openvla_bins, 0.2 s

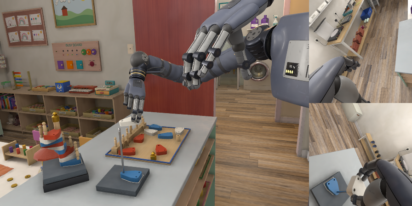R -70 48 910, -19 95 23, 10 26 -96, 42, tips 16 19 124, 24 77 126, 5 75 125, -10 43 56, -22 42 51. L 113 -46 429, 5 96 26, 94 -13 30, 96, tips 15 12 123, 21 -106 124, 4 -106 125, -13 -107 122, -28 -104 102. Base. Camera 541, -5 -96 -26

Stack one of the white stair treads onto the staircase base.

122 131 119 128 113 125 72 128 128 128 128 128 128 128 128 128 128 128 128 128 128 128 128 128 128 128 128 128 255 128 128 128 128 128 128 128 128 128 128 128 128 128 128 128 128 128 128
